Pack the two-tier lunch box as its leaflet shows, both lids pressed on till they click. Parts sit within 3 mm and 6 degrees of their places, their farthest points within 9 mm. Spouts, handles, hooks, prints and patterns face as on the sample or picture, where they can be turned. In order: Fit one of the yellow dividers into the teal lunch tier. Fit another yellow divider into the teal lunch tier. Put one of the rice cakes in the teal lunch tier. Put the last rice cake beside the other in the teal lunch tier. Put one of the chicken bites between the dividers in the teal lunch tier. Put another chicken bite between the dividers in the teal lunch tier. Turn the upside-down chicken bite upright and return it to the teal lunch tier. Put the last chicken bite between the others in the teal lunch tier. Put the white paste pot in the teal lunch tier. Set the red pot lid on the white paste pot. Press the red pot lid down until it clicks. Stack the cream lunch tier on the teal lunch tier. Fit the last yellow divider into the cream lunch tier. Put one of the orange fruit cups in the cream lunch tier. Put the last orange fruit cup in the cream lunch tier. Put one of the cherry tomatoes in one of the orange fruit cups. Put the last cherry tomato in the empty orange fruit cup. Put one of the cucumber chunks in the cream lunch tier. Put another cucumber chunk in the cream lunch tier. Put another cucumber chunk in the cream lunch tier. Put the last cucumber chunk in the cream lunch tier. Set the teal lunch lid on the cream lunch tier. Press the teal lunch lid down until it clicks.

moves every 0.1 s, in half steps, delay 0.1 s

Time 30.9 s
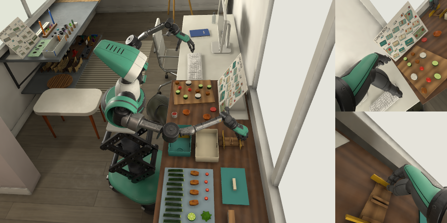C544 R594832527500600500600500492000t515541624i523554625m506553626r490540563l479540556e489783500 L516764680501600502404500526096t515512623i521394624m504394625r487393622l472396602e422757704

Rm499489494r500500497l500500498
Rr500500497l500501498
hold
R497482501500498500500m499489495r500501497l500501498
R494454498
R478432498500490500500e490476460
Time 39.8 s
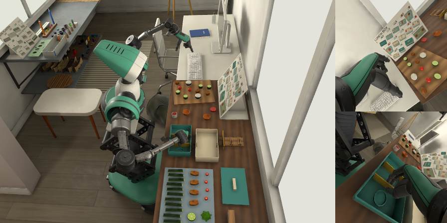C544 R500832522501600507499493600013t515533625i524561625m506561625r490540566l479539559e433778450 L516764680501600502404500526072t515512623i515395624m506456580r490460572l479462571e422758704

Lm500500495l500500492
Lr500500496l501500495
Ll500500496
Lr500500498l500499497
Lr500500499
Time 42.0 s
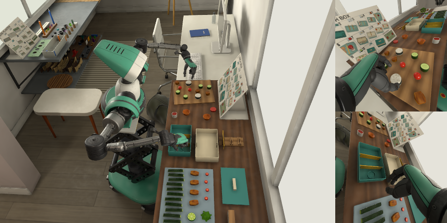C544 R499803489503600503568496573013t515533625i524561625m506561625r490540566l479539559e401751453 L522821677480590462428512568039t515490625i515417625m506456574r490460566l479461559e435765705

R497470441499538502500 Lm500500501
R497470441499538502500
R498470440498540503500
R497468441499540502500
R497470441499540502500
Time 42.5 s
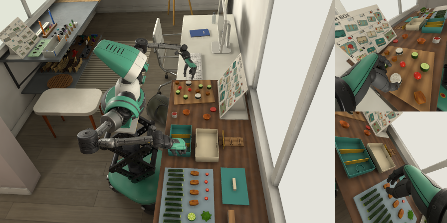C544 R498795473501600501590499544013t515533625i524561625m506561625r490540566l479539559e393745457 L522822677480591463428512568038t515489625i515417625m506456575r490460566l479461559e435765705

R497472441499538502500
R498478444501536503500
R497502456499530502500
R498524470499520502500
R498524485500510500500
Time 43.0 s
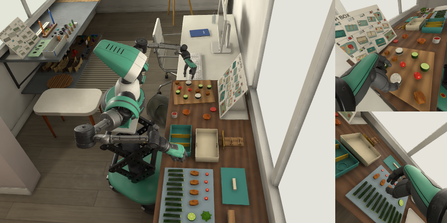C544 R498791458499600501599501511013t515533625i524561625m506561625r490540566l479539559e390739461 L522822677480591463428512568038t515489625i515417625m506456575r490460566l479461559e435765705

hold
hold
hold
L499518497
L499536494
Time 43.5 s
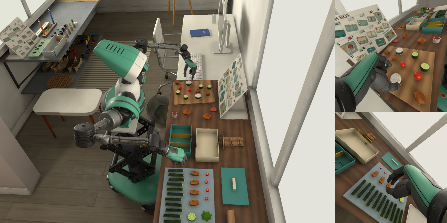C544 R498793457499600501600500508013t515533625i524561625m506561625r490540566l479539559e390739461 L522822677480591463428512568038t515489625i515417625m506456575r490460566l479461559e435765705

L499544494
L499542497
L500534500
L500526500
R500500500 L500514500
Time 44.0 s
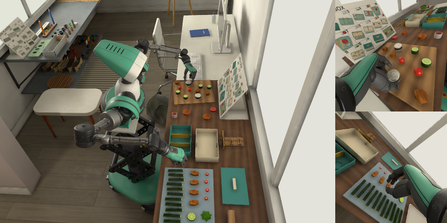C544 R498793457499600501600500509013t515533625i524561625m506561625r490540566l479539559e390739461 L522831676480591463428512568038t515489625i515417625m506456575r490460566l479461559e437766705

hold
hold
Lt500498500i500503500
Lt500496500i500505500
Li500505500
Lt500496500i500505500
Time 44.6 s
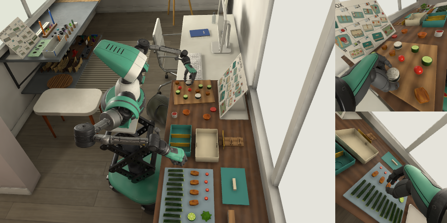C544 R498793457499600501600500509013t515533625i524561625m506561625r490540566l479539559e390739461 L522833676480591463428512568034t515487625i515421625m506456575r490460566l479461559e438766705

Lt500496500i500505500
Lt500496500i500505500
Lt500496500i500505500
Lt500500499i500501500
Lt500497499i500503499m500500498r500500499l500500499
Lm500500497r500500497l500500498
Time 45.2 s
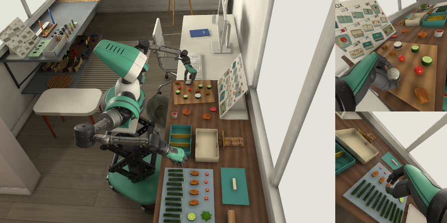C544 R498793457499600501600500509013t515533625i524561625m506561625r490540566l479539559e390739461 L522833676480591463428512568027t515483625i515426626m506456575r490460566l479461559e438766705

Lt500496500i500504500m500500497
Li500503500m500500497r500500498l500500498
hold
Lr500499499
hold
L500494500
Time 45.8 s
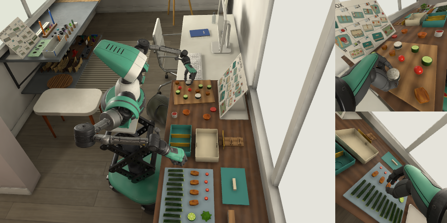C544 R498793457499600501600500509013t515533625i524561625m506561625r490540566l479539559e390739461 L522833676480591463428512568026t515482624i515427625m506456570r490459562l478461557e438766705

L500468496500502500500
L497440486500506500500
L491430459500516500500
L486436429500528500500
L482460408499538502500
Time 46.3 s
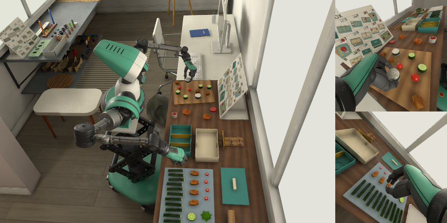C544 R497793457499600501600500509013t515533625i524561625m506561625r490540566l479539559e390739461 L520820668476591465436512575025t515482624i515427625m506456570r490459562l478461557e437765705

L482482401499540502500
L481496398499540502500
L481498398500540500500
L480498397500540500500
L479498399500540500500
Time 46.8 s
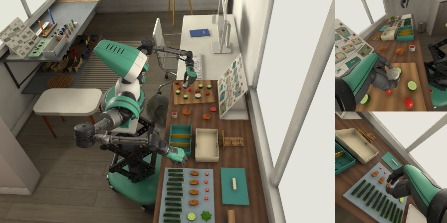C544 R498793457499600501600500509013t515533625i524561625m506561625r490540566l479539559e390739461 L515818642465591476467512594025t515482624i515427625m506456570r490459562l478461557e448769703

L480498397499540502500e569514477
L481496398499540502500t500496500i501504500
L481496398500540500500
L479498399500540500500
L479498399500540500500
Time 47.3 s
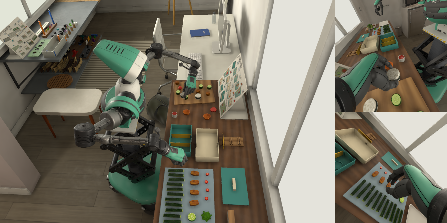C544 R498793457499600501600500509013t515533625i524561625m506561625r490540566l479539559e390739461 L510818619458590489499511599025t515481625i516428626m506456570r490459562l478461557e463772697

L479496399500540500500e583512439
L480496397500540500500e583508429
L480496397500540500500e579510420
L479496399500540500500e574512409
L477498398500540500500e569508402
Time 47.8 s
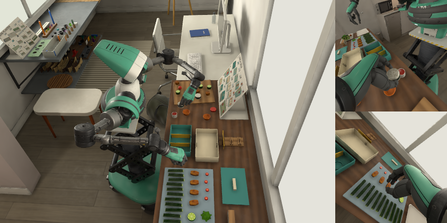C544 R498793457499600501600500509013t515533625i524561625m506561625r490540566l479539559e390739461 L505817592457590505535511593024t515481625i516428626m506456570r490459562l478461557e485776680

L477498398500540500500e563502393
L479498399500540500500e554502385
L479496399500540500500e543502376
L477498398500540500500e531500368
L477500398498540499500e520498364
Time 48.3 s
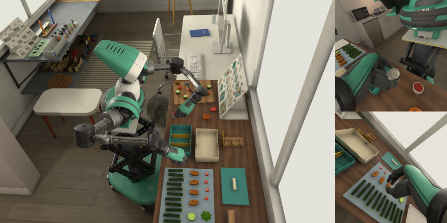C544 R498793457499600501600500509013t515533625i524561625m506561625r490540566l479539559e390739461 L499816564462590523569511572024t515481625i516428626m506456570r490459562l478461557e502777644

L478504403498538499500e506498367
L483522430500528500500e496506398
L489538458500516500500e492512438
L495532485
L498512496
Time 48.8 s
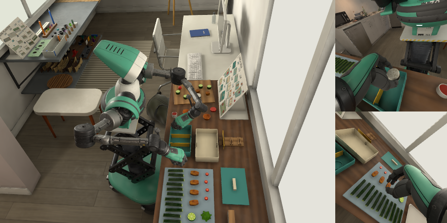C544 R498793457499600501600500509013t515533625i524561625m506561625r490540566l479539559e390739461 L495822548467590530582511556024t515481625i516428626m506456570r490459562l478461557e502778622

hold
hold
L503520502
L505540503
L503550502
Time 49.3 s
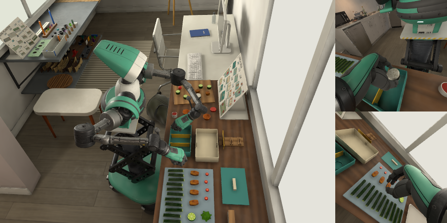C544 R498793457499600501600500509013t515533625i524561625m506561625r490540566l479539559e390739461 L496826549468590530582511556024t515481625i516428626m506456570r490459562l478461557e502781621

L502544501t501497499i499503499
L500528500
hold
L500500500
hold
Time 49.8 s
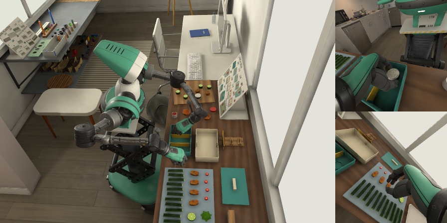C544 R498793457499600501600500509013t515533625i524561625m506561625r490540566l479539559e390739461 L496833549468590530582511556024t516481624i515428625m506456570r490459562l478461557e501784620

hold
L499504502
L499508502
L499508502
L500506500
L500504500
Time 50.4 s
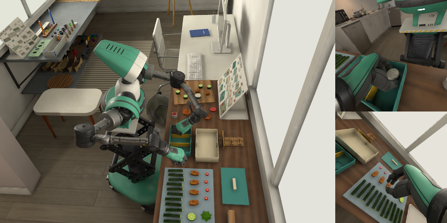C544 R498793457499600501600500509013t515533625i524561625m506561625r490540566l479539559e390739461 L496834549468590530582511556024t516481624i515428625m506456570r490459562l478461557e501785621

hold
hold
Lt500498500i501502500
Lt500499500i500501500
Lt500501500i500499500
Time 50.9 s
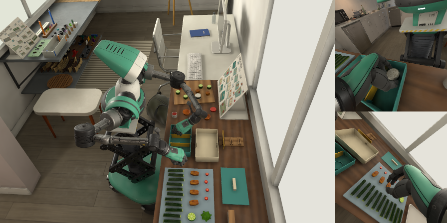C544 R498793457499600501600500509013t515533625i524561625m506561625r490540566l479539559e390739461 L496834549468590530582511556025t516482624i515428625m506456570r490459562l478461557e501785621

Lt500501500
Lt500502500i500498500
Lt500503500i500497500
hold
Lt500501500i500497500m500500501r500500501l500500501
Lt500499500m500500503r500500502l500500502
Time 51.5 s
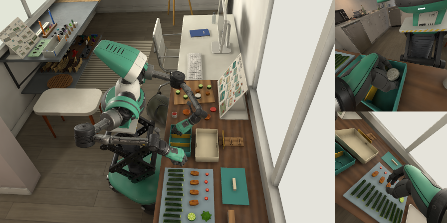C544 R498793457499600501600500509013t515533625i524561625m506561625r490540566l479539559e390739461 L496834549468590530582511556030t516485624i515424625m506456571r490459563l478461557e501785621

hold
Lm500500503r500500502
Ll501500501
Lr500501501
L500496500
L502478497
L508456495e505474496
L510430504498500499500e509462508
L512420522495496497500t499503500i500497500e513462536
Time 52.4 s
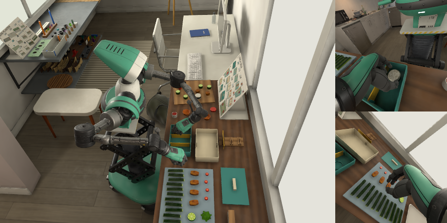C544 R498793457499600501600500509013t515533625i524561625m506561625r490540566l479539559e390739461 L497830548468590530582511556029t516484624i515423625m506456574r491460566l479461559e501783620

L524440555488492493500t499505500i500494500e512476578
L537468587483488489500i500495500e505488612
L544486603481486488500t500503500e495496624
L544492603481486488500e482498621
L543496600482486487500e475498614
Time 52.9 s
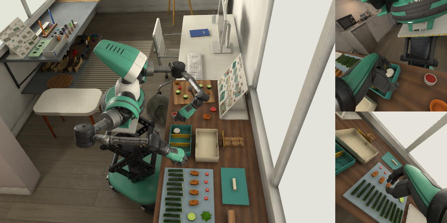C544 R498793457499600501600500509013t515533625i524561625m506561625r490540566l479539559e390739461 L505818566474595515578511562037t515489624i515417625m506456574r491460566l479461559e501777648

L543494600482486487500e465498608
L543494600482486487500e458500601
L545494602484486485500e453496593
L544496603484486485500e449498584
L543494600484486485500e446496577
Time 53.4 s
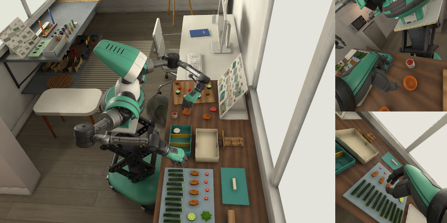C544 R498793457499600501600500509013t515533625i524561625m506561625r490540566l479539559e390739461 L516817589485599498572512569037t515489624i515417625m506456574r491460566l479461559e493776669

L543494600485486483500e445494569
L543498600485486483500e445496560
L543494600485484483500e445494553
L543496600485484483500e451494544
L542498598486486481500e455494538
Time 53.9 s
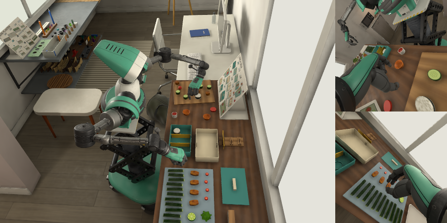C544 R498793457499600501600500509013t515533625i524561625m506561625r490540566l479539559e390739461 L529815618503598481563513577037t515489624i515417625m506456574r491460566l479461559e476775689

L539506591487488483500
L527522562491490487500
L515536533
L505530510
L501512503501500498500
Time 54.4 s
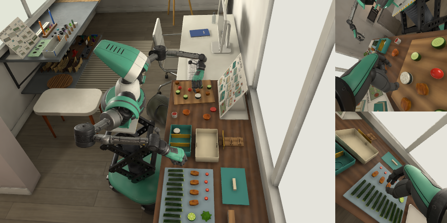C544 R498793457499600501600500509013t515533625i524561625m506561625r490540566l479539559e390739461 L537820634515595474558513581037t515489624i515417625m506456574r491460566l479461559e470776693

hold
hold
hold
hold
L500518500
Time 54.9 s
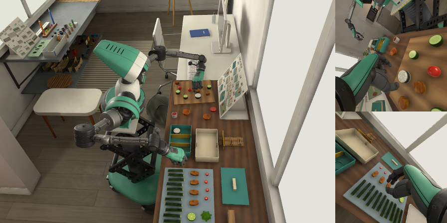C544 R498793457499600501600500509013t515533625i524561625m506561625r490540566l479539559e390739461 L537821634516595474558513581037t515489624i515417625m506456574r491460566l479461559e469776694

L502538501502500501500
L502548501
L500544500
L498536499
L500526500
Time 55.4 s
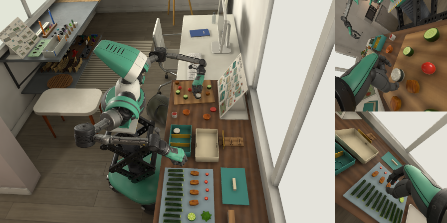C544 R498793457499600501600500509013t515533625i524561625m506561625r490540566l479539559e390739461 L537830635515596475558512581037t515489624i515417625m506456574r491460566l479461559e470778693

L500514500
hold
L500500500
Lt500496500i500503500
Lt500494500i500505500
Li500505500
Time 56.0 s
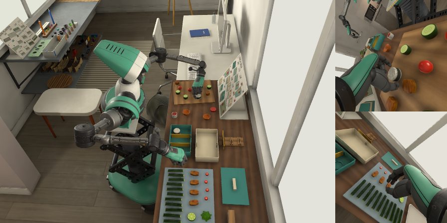C544 R498793457499600501600500509013t515533625i524561625m506561625r490540566l479539559e390739461 L537833634515596475558512581033t515486624i515420625m506456574r491460566l479461559e470779693

Lt500496500i500505500
Lt500497500i500505500
Lt500497500i500505500
Lt500496500i500505500
Lt500498500i500503500
Lm500500498r499500499l500500499
Lt500496499i500504499m500500497r499500498l500500498
Lm500500497
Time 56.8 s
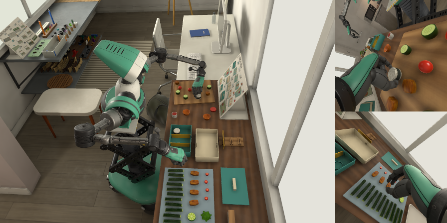C544 R498793457499600501600500509013t515533625i524561625m506561625r490540566l479539559e390739461 L537833634515596475558512581026t515482625i515426626m506456573r490460565l479461559e470779693

Lr500499498l500500498
hold
L500494500
L498470496
L498442489500496500500
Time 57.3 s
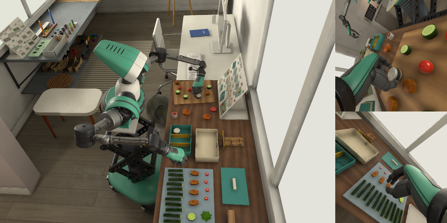C544 R498793457499600501600500509013t515533625i524561625m506561625r490540566l479539559e390739461 L537832634515596475558512581025t515481624i515427625m506456571r490459563l478461556e470779693

L491430466500484500500e488476511
L484436440500472500500e484474514
L477456424500466500500
L477480417499462502500
L480492416499462502500
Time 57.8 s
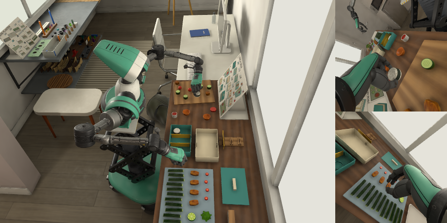C544 R497793457499600501600500509013t515533625i524561625m506561625r490540566l479539559e390739461 L533818619520596480537512592024t515481624i515427625m506456571r490459563l478461556e466774696

L478498415500462500500
L478498415498462499500
L478496415498460499500
L479496413498460499500e522494488
L477498412498462499500
